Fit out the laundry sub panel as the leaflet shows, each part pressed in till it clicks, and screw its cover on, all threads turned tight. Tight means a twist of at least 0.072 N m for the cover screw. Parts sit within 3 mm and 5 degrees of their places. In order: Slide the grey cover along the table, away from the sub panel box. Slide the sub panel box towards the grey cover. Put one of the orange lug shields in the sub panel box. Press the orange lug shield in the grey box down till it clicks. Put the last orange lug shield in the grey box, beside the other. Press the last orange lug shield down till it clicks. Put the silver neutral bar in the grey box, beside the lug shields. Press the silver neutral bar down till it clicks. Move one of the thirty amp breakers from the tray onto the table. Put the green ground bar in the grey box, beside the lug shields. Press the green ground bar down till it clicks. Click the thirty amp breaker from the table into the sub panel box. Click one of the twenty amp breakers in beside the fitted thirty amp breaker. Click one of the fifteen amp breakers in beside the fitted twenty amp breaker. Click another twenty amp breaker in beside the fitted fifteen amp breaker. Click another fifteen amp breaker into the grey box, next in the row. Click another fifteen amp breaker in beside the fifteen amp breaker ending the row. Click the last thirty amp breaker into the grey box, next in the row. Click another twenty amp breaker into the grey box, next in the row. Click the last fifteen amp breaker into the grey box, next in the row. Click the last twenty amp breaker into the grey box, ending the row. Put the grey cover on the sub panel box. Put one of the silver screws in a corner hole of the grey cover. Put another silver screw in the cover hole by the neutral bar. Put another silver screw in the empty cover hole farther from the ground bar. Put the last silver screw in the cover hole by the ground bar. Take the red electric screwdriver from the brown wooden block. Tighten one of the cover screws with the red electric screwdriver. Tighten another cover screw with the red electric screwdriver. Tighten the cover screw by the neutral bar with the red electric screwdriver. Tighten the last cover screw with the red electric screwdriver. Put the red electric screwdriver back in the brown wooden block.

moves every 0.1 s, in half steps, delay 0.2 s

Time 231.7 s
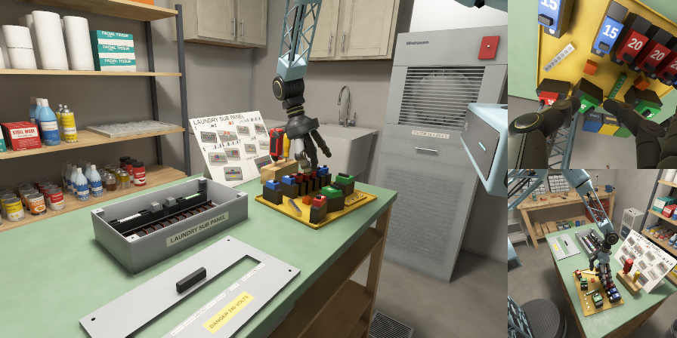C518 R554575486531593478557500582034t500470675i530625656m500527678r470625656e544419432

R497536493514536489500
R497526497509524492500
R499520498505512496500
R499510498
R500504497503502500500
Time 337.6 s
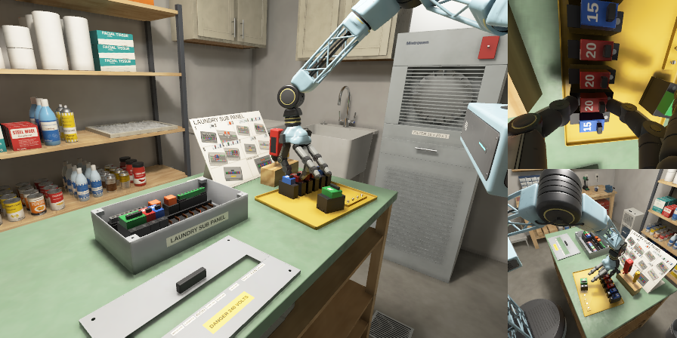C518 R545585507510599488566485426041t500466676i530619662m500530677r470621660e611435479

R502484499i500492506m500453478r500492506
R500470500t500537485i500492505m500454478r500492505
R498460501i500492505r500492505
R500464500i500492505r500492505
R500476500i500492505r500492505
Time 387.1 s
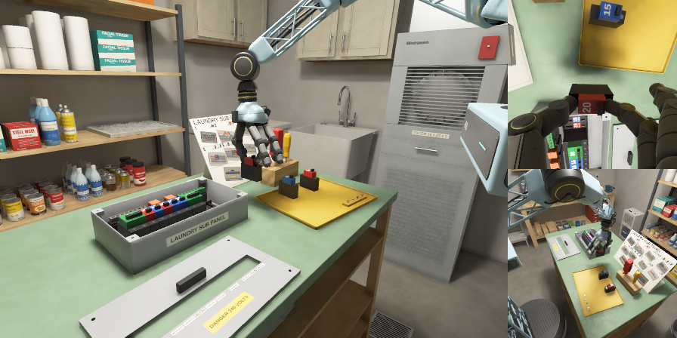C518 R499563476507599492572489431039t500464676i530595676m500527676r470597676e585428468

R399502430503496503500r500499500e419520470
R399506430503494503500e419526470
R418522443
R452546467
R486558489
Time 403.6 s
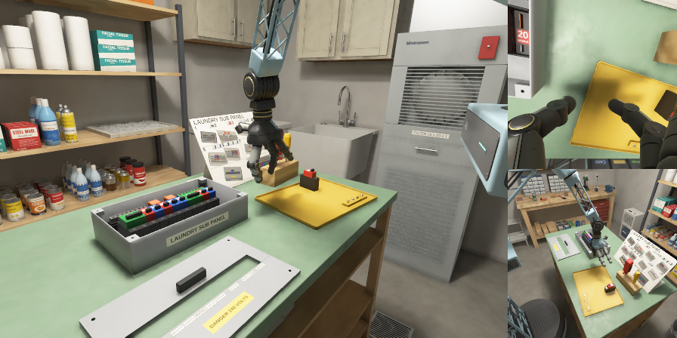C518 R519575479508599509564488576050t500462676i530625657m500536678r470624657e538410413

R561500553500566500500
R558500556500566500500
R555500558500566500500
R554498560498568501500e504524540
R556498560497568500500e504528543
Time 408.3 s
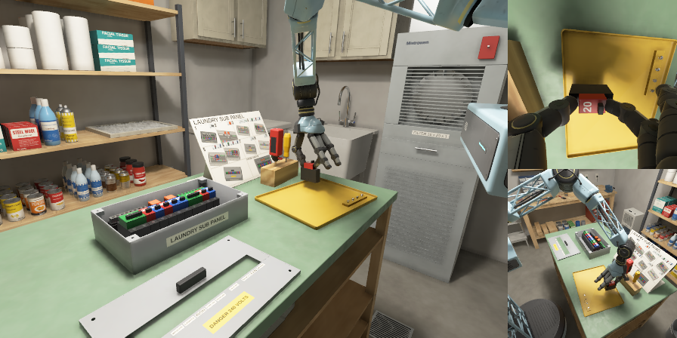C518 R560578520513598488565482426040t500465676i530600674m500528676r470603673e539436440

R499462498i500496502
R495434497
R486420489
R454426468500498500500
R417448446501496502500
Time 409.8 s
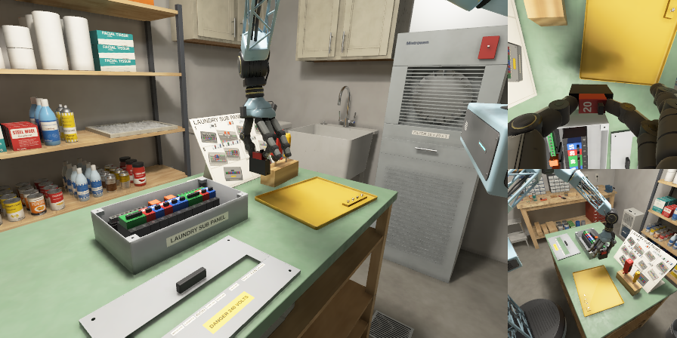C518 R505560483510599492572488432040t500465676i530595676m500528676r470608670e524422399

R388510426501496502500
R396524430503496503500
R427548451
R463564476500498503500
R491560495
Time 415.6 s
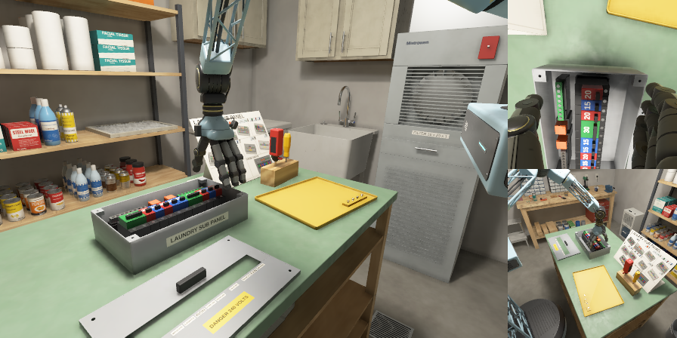C518 R476571463500600500575500434152t500408676i530590678m500590679r470589681e517428384

R502498429499498498500t500511500i500490500m500490500r500493498
R500500405t500510500i500490500m500489500r500493499
R499500385499498496500t500508500i500489500m500489500r500491499
R501500371t500507500i500489500m500489500r500490500
R501502368497498497500t500506500i500489500m500489500r500489500
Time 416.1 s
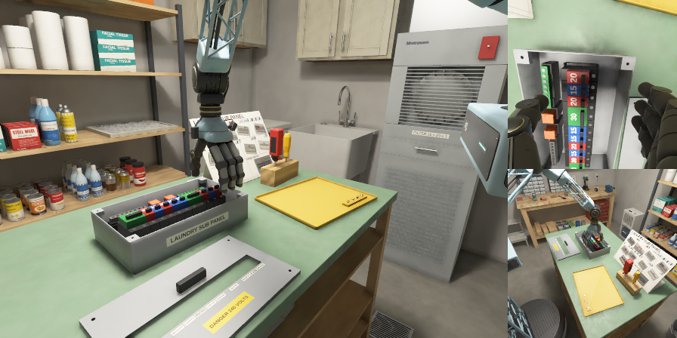C518 R476571447500600499576499435130t500422676i530575678m500575678r470577679e518423372

R501502371497498497500t500506500i500489500m500489500r500489500
R502504372497498497500t500507500i500489500m500489500r500489500
R499502369497498497500t500508499i500489500m500489500r500489500
R499502369497498497500t500508499i500488500m500489500r500489500
R499504372497498497500t500509499i500488500m500488500r500488500
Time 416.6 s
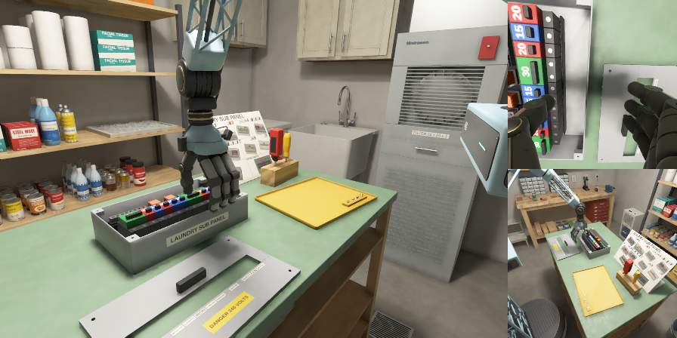C518 R476571414503600498577497436105t500430677i530559678m500559678r470561678e522417351

R499506375497498497500t500509500i500488500m500488500r500488500
R502510388497498497500t500510500i500488500m500488500r500488500e515508421
R501514409t500511500i500488500m500488500r500488500e510522420
R500520440t500511500i500488500m500488500r500488500e501524445
R500522469497500500500t500510500i500488500m500488500r500488500e495520478
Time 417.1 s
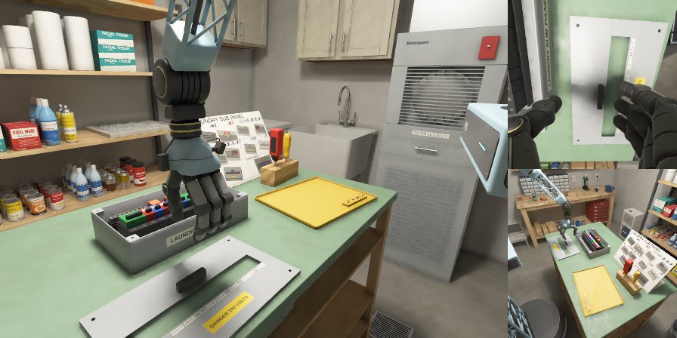C518 R476573382505600497578494437072t500444676i530540678m500540678r470542678e527417330

R500516490497500500500t500511500i500488500m500488500r500488500
Rt500512500i500494500m500494500r500488500
Rt500512500i500494500m500494500r500494500
Rt500512500i500496500m500496500r500494500
Rt500512500
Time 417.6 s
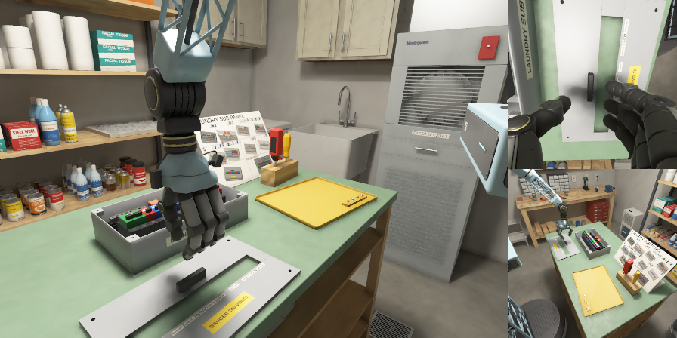C518 R476577377505600496578493438045t500458676i530527678m500527678r470526678e526420327

Rt500512500
Rt500505499i500496499m500496499r500497499
Rt500513495i500492497m500491497r500492497
R501502502t500502500i500500499m500499500r500501500
R500514500t500503500i500499500m500499500r500499500
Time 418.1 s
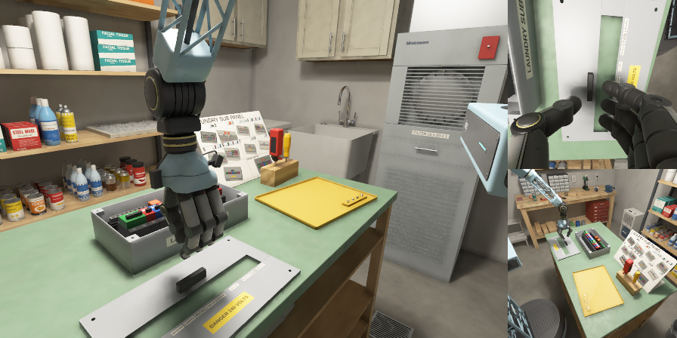C518 R476577377505600496578493438026t500472676i530522678m500522678r470522678e526420327

R500530500t500508498i500498499m500498499r500498499
R500556500t500500501i500503501m500503500r500502500
R500574500i500503501r500503501
R500578500500498500500
R500568500t500497501m500502501
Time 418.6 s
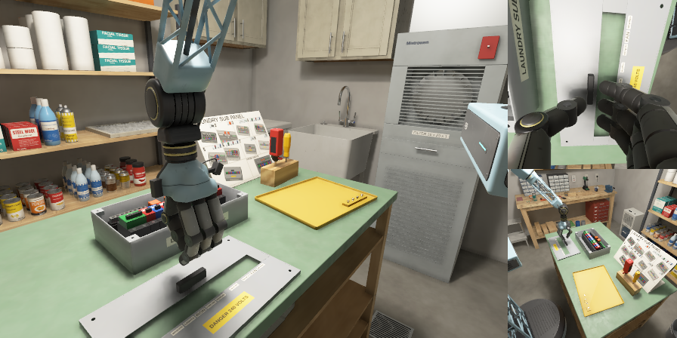C518 R476587377506600496578493438019t500478675i530521677m500520677r470520677e522427329

R500546500
R503528500
hold
hold
R500502500
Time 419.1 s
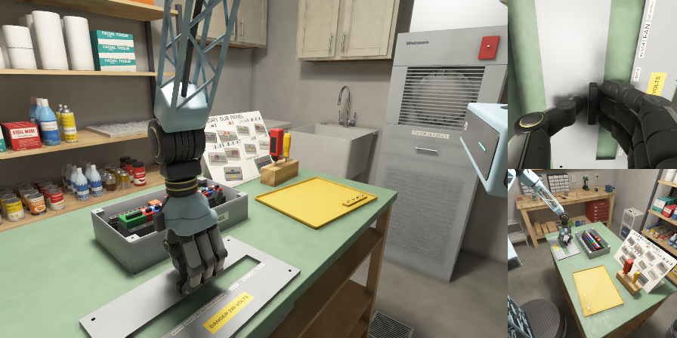C518 R475598377506600496578493438023t500476675i530522678m500522678r470522678e517434331

Rt500500501i500499500m500499500r500498500
Rt500504500i500496500m500495500r500495500
hold
Rt500504500i500495500m500495500r500495500
Rt500504500i500495500m500495500r500495500
Rt500504500i500495500m500495500r500495500
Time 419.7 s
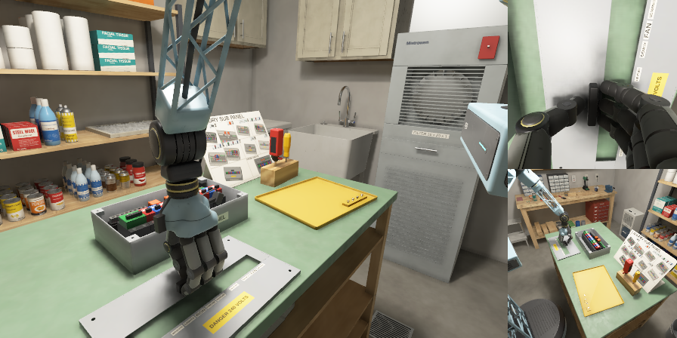C518 R475598377505600496578493438016t500479675i530519678m500518678r470518678e517434331

Rt500504501i500499500m500499500r500499500
Rt500499500m500499499r500499499
Rt500510496i500494498m500494498r500493497
Rt500522489i500486494m500486494r500485494
Rt500532483i500481492m500481492r500480492
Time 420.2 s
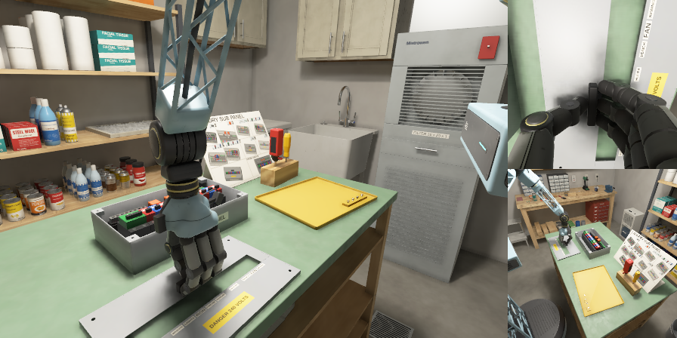C518 R476598377505600496578493438011t500482676i530516678m500516678r470516678e517434331

Rt500530483
Rt500530483
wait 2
R500492503
R500486503
R501474502
R500464500
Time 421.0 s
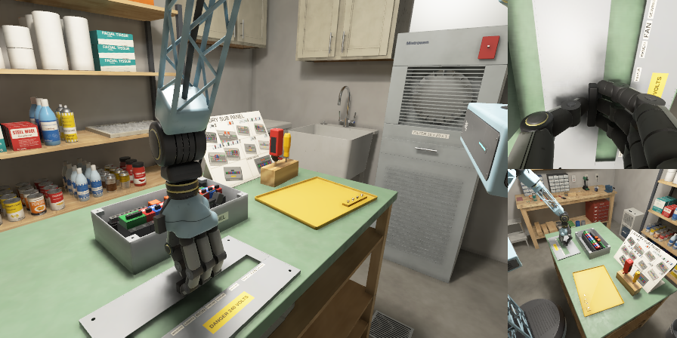C518 R476598377506600495578493438007t500484675i530515678m500514678r470514678e517434331

R500456500
R500456500
R500452500t500528485i500480491m500480491r500480491
R500458500
R500472500
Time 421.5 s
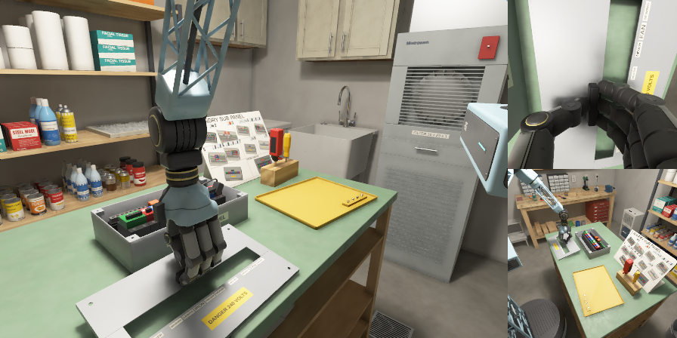C518 R475589377505600496578494438007t500485673i530516678m500516678r470515679e521427329

hold
hold
hold
hold
R501484502
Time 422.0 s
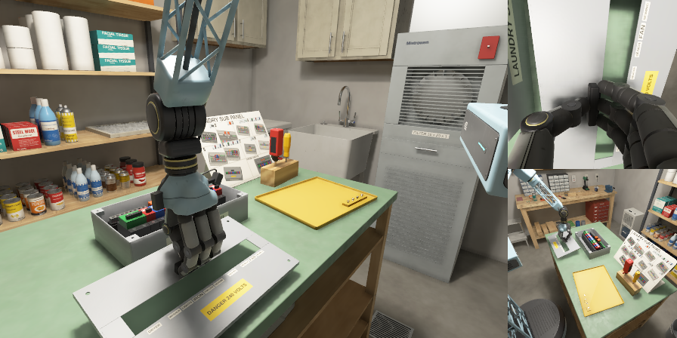C518 R475586377505600496578494438007t500485673i530516678m500516678r470515679e522426329

R501474502497500497500t500527486r500479490
R501460502
R498452504
R496442514
R490436526
R479436548496502498500e504484520
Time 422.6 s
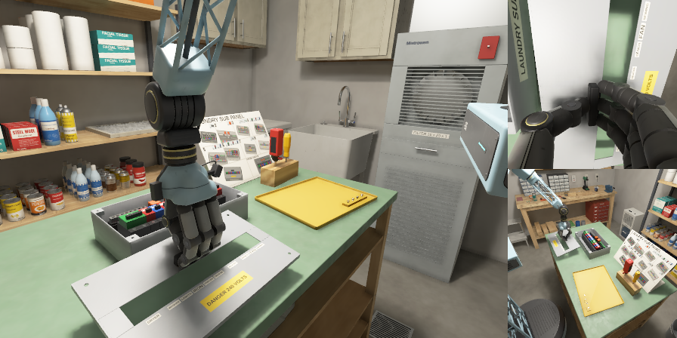C518 R475580378505600496578493438007t500485673i530516678m500516678r470515679e525421328

R470446568495502497500e489500534
R463464581495502494500t500526487e474516550
R461480588
R462490590496502495500
R462494590495502497500
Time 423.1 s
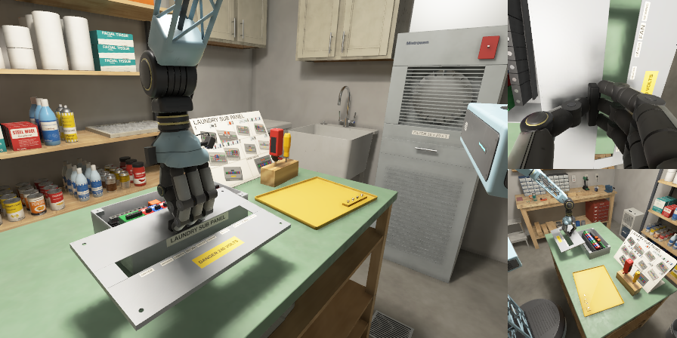C518 R469568392507600494577490438007t500485674i530516678m500516678r470515679e522421337

R461494588495502497500
R461494588
R461492588497500497500
R461492588496502495500
R461492588
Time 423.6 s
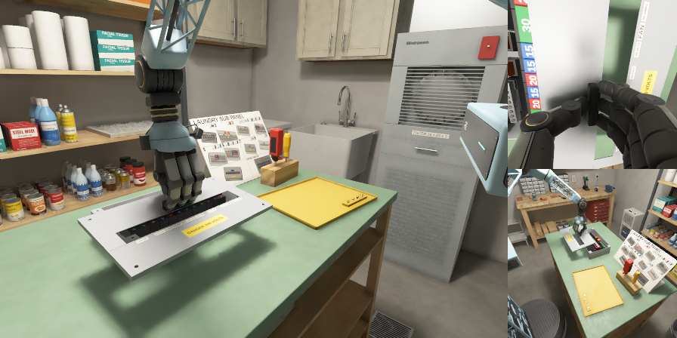C518 R459569415510599491577487437007t500485674i530516678m500515678r470515679e514431354

R463494584496502498500
R467492576496500498500
R472494567496500498500
R476494556496502498500
R483494542
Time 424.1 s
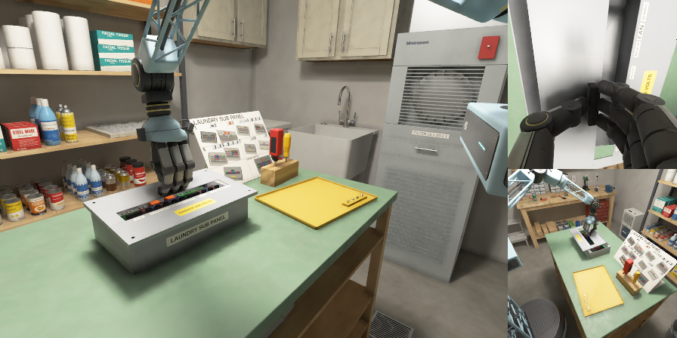C518 R449568436512599489576484437007t500485674i530516678m500515678r470515679e509442371

R488492530
R492494519499500498500
hold
R500494503
R500492500
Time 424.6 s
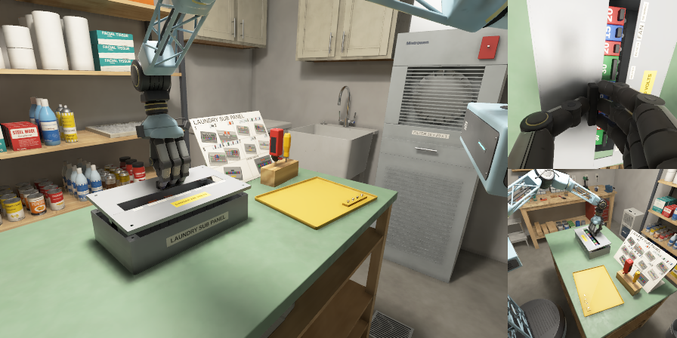C518 R446569444513598488575482436007t500485674i530515678m500515678r470515679e508447378

hold
hold
R502498499497500497500t500526487i500479490m500479490r500479489
R503506497496500495500
R502516499
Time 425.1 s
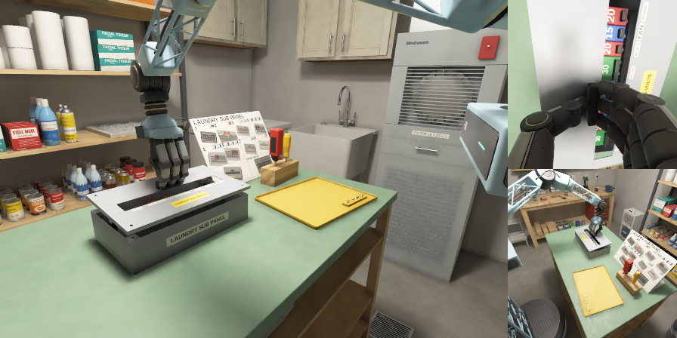C518 R445569445513598488575483436007t500485674i530515678m500515678r470515679e508448379

R501518502
R501514502
R501510502
R500508500
R498506501496500498500e497518503
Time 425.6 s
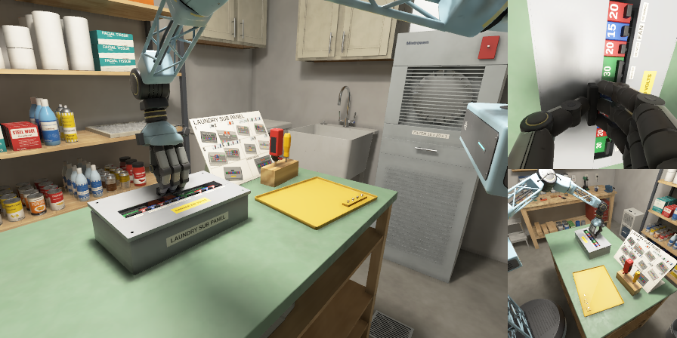C518 R445575444514598487575481436007t500484674i530515678m500515678r470515678e507452380

R498502501e495520504
R500502500497500497500e497516505
R501502502497500497500e502506509
R503502500
R501502502
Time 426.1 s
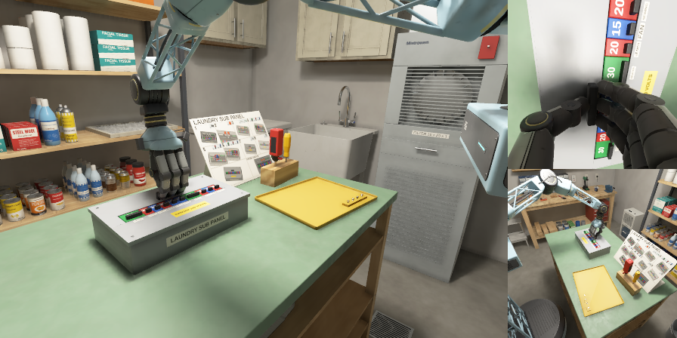C518 R445578444515598486574479436007t500484674i530515678m500515678r470514678e506456381

R502502499
R502504499
hold
hold
R502508499500500500500t500513495i500489496m500490496r500489496
R502504499t500500501i500499500m500499500r500499500
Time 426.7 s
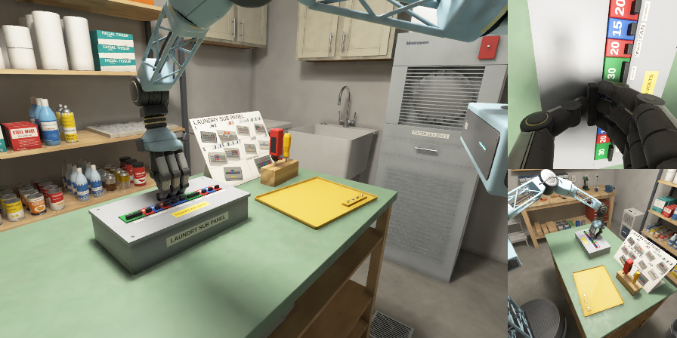C518 R445578445515598486574479436007t500484674i530515678m500515678r470514678e506456381

R502492499503500503500t500499500i500501500m500501500r500501500
R502478499505500506500
R503464497511500514500t500500499i500501499m500501499r500500499
R503456497518500519500t500500499r500501499
R505466496517500517500t500495500i500506500m500506500r500506500
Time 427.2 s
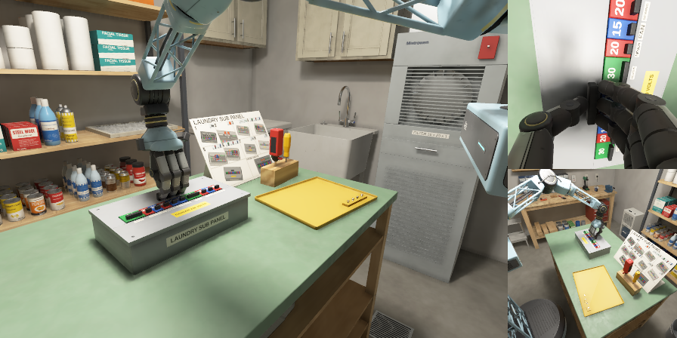C518 R445576445512599489575484436011t500482675i530517679m500517679r470516679e507450377

R503478497513500513500t500494501m500506500r500507500
R503490500508500507500
Rt500496501
hold
R498500501500500500500
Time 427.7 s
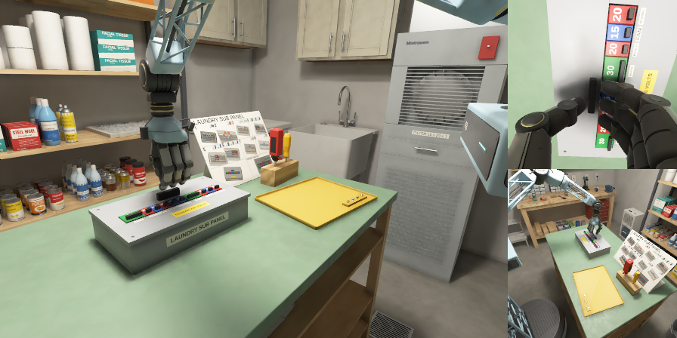C518 R446570444500600500576500435021t500478675i530522678m500522678r470522678e510440369

hold
hold
Rt500499501i500501500
Rt500490504i500515504m500510503r500514504
Rt500468507i500547505m500532506r500547505
Rt500446504i500577493m500551504r500577494
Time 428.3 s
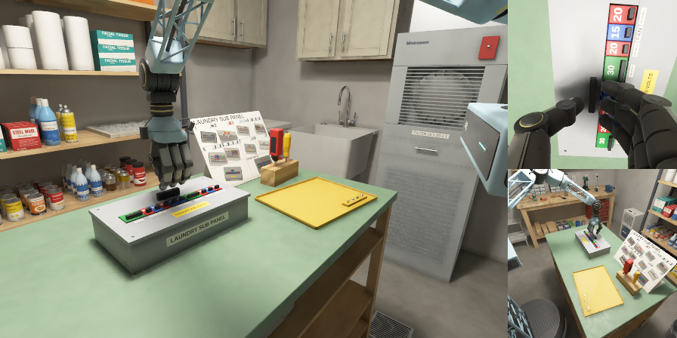C518 R445570444500600500576500435024t500475676i530523678m500523678r470523678e510440369

Rt500442498i500583477m500555498r500584478
Rt500457494i500559474m500541494r500560474
Ri500531481
Rt500488496i500513491r500511490
Ri500506496r500505496
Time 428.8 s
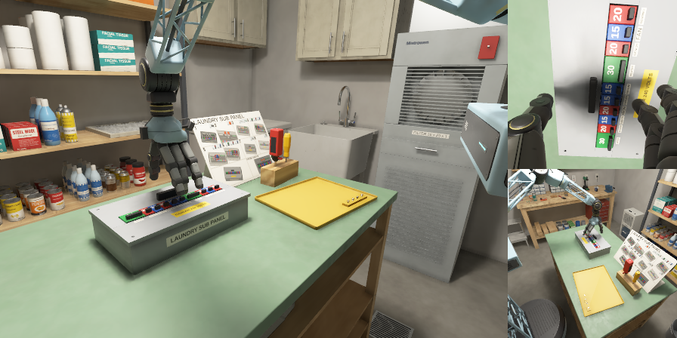C518 R445570444500600500576500435147t500415679i530616663m500585680r470618663e510440369

R504498502t500499499m500499500r500506495
R515494503t500505500m500495500
R529492507t500509500m500492500
R553496514500502500500t500510499m500490499
R577504522t500509499m500490499
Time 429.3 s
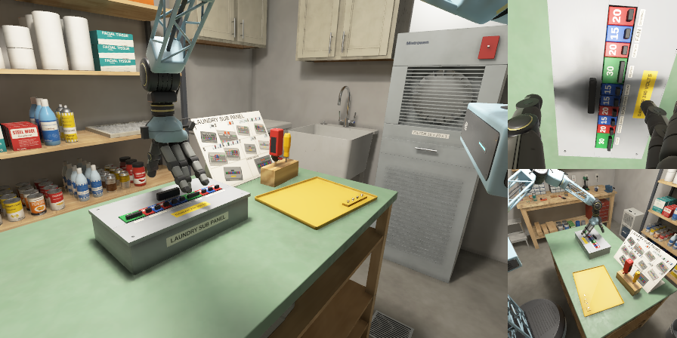C518 R447569445500600500576500435152t500411677i530625657m500586679r470624658e510438369

R602512528500504500500t500508499m500490499
R615516530500504500500t500507500m500490500
R622520530500504500500t500507500m500490500
R623522531t500507499m500489500
R622520533499504498500t500507499m500488500e519472536
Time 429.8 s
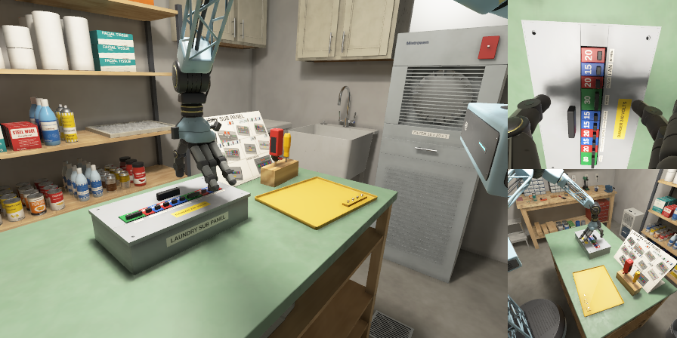C518 R470571451499600500574500433123t500424676i530624657m500571678r470625657e515428374

R623520534500504497500t500507499m500488500
R622520533500504497500t500508500m500488500
R623522531499504498500t500508500m500488500
R625522533499504498500t500509500m500488495
R623522531500504500500t500509500m500488490
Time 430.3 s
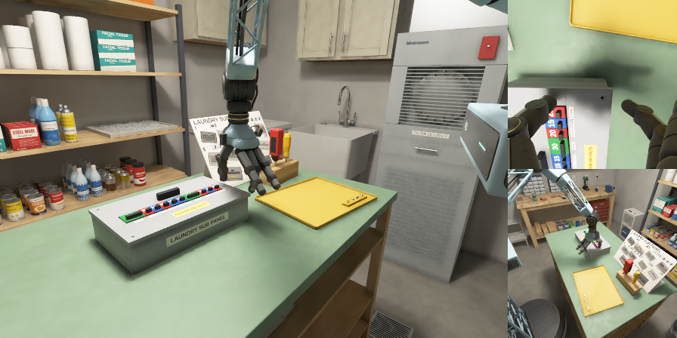C518 R501577459500600500572500431096t500434676i530624657m500553678r470625657e521421386

R622520533502504499500t500510500m500489486
R622520533t500510500m500490486
R625522533499504498500t500510499m500490491
R623522531t500510495m500490496
R622520533499504498500t500511490m500490499e544496586
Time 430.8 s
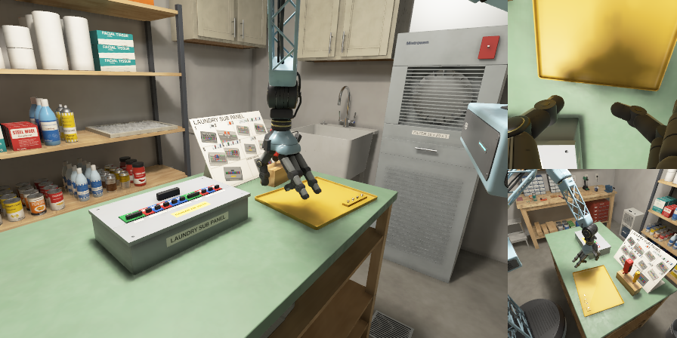C518 R535583468500600500570500429062t500448676i530624657m500533661r470625657e531416406

R622520533500504500500t500511486m500489500e548500585
R623522531500504500500t500510486m500494500e555502590
R623522531500504500500t500510490m500495500e562504592
R622520533499504498500t500508495m500496500e565506589
R614520529499504498500t500507499e565510584
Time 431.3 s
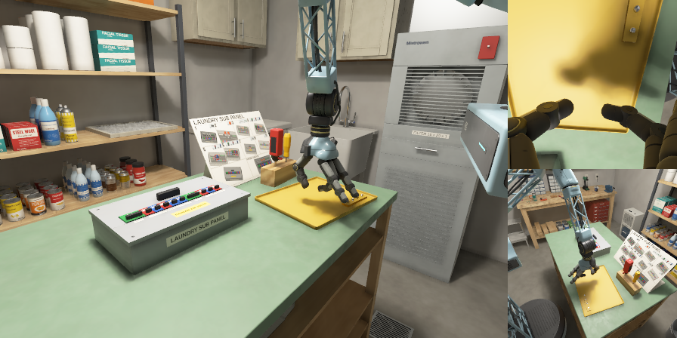C518 R563588475499600500568500427035t500463661i530624657m500522660r470625657e544416429

R595518526t500506501e557512570
R575516519502502499500t500506501e546512553
R547516511t500506500e528512534
R527512504t500505500e518510522
R510506502t500505500e505506509
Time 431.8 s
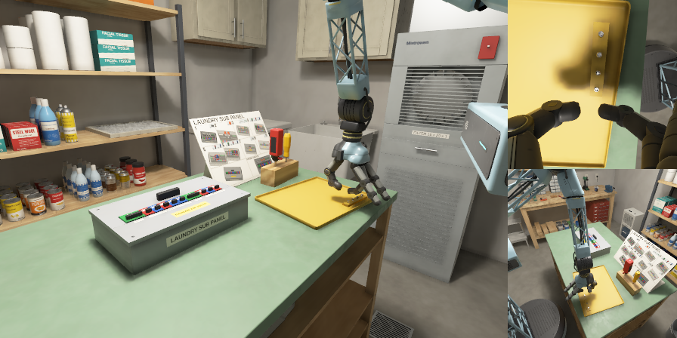C518 R587593481500600500566500425022t500473658i530624657m500518660r470625657e558418445

R504502502t500505500e500502503
Rt500501499m500497499r500499500e496502498
Rt500504497i500497502m500492496r500497503
Rt500502500i500500499m500500499r500500499
R500504500i500502498m500502501
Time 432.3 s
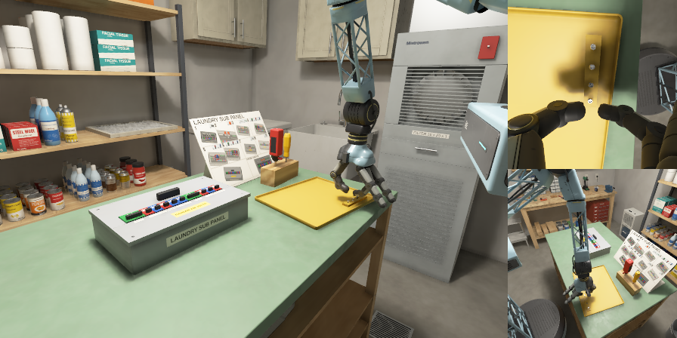C518 R589594482500600500566500425015t500478658i530624657m500517660r470624658e558419447

R497514500i500505496
R496526498r500505496
R494534499r500505496
R496530498
R497518500
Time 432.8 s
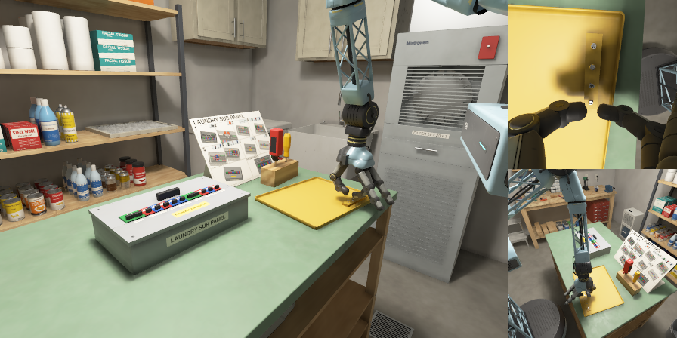C518 R589598482500600500566500425013t500480658i530624658m500517660r470621660e558423449

hold
R499502498
hold
hold
Rt500504500m500497500
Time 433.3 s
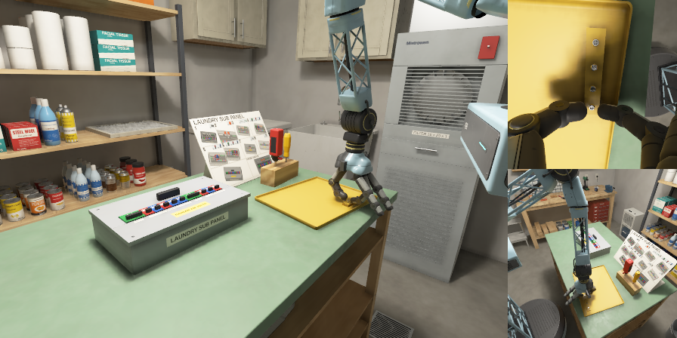C518 R588601481500600500566500425013t500480658i530625657m500517660r470625657e558424451

Rt500505500m500495500
Rt500505500
Rt500504500m500495500
Rt500504500m500495500
Rt500504500m500495500
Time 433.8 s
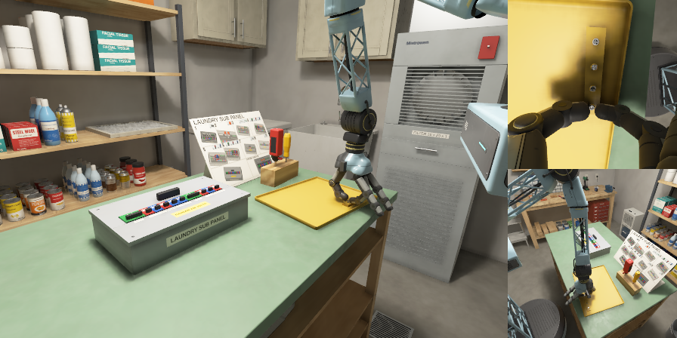C518 R588601481500600500566500425004t500485658i530625657m500512660r470625657e558424451

Rt500499500m500499500
Rt500501498i500498501m500497498r500499501
Rt500502497i500494505m500495496r500495505
Ri500493506m500496497r500492506
R500498500t500504498i500492506m500495498r500492507
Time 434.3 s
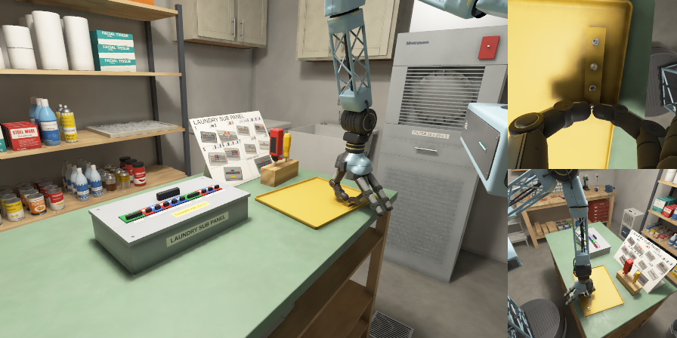C518 R588601481500600500566500425001t500485658i530622659m500510660r470624658e558424451

R500496500i500492506r500492506
R500492500i500492506r500492506
R500488500i500492505r500494504
R500482500i500492505
R501480502i500492505
